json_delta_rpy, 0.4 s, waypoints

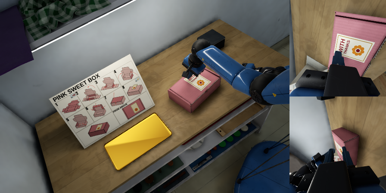R 463 -114 115, 93 0 -37, -36 9 -93, 30. L 624 -34 111, 31 -7 -95, -92 21 -32, 0. Base. Camera 257 604 927, 47 -41 -78, -80 -56 -19

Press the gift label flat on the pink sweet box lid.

{"right": {"position": {"x": 0.9, "y": -0.5, "z": 0.2}, "rotation": {"roll": 0.0, "pitch": -0.1, "yaw": 0.0}}, "left": {"position": {"x": -1.4, "y": -21.7, "z": -26.2}, "rotation": {"roll": -0.5, "pitch": -1.2, "yaw": 0.0}}, "base": {"forward": -0.2, "left": -0.1, "turn_left": 0.0}}
